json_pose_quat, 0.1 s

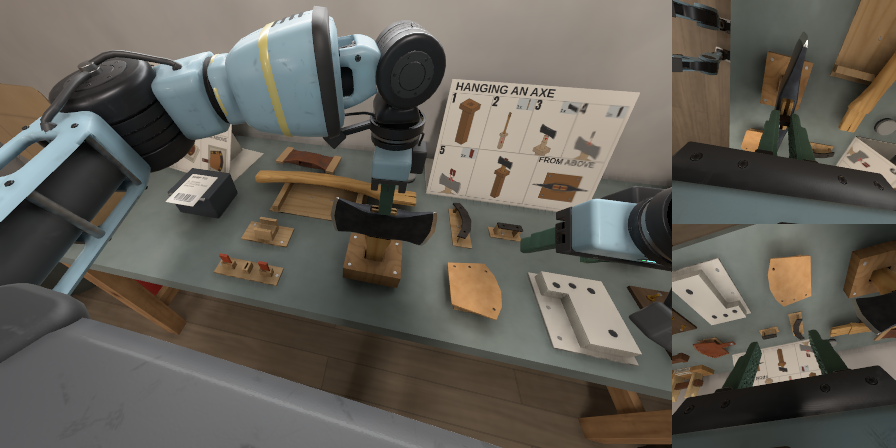R 433 -222 219, 49 1 -87, -3 100 -1, 64. L 491 14 194, 1 -5 -100, 100 4 1, 13. Base. Head 15 48. Camera 172 20 485, 64 17 -75, 25 -97 0
{"right": {"position": [0.433, -0.222, 0.219], "rotation": [0.252, -0.015, 0.968, 0.001], "gripper": 0.064}, "left": {"position": [0.491, 0.014, 0.194], "rotation": [0.024, 0.694, 0.720, -0.014], "gripper": 0.013}, "base": [0.000, 0.000, 0.000], "head": [0.254, 0.843]}

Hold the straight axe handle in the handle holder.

{"right": {"position": [0.434, -0.223, 0.218], "rotation": [0.251, -0.015, 0.968, 0.001]}, "left": {"position": [0.491, 0.015, 0.179], "rotation": [0.020, 0.694, 0.720, -0.018], "gripper": 0.000}}
